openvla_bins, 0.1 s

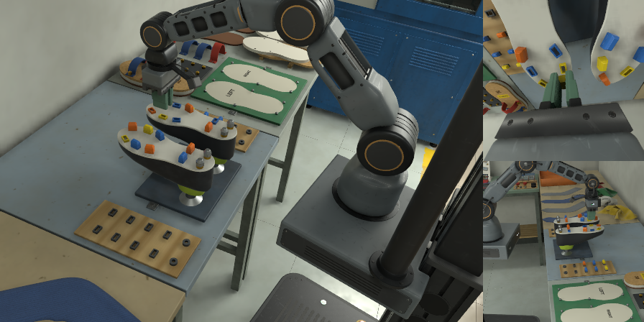R -199 -151 1115, -9 75 65, -39 57 -72, 11. Base. Camera 830, 10 -75 -65

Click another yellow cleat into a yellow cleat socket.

127 129 128 128 128 128 0 128 128 128
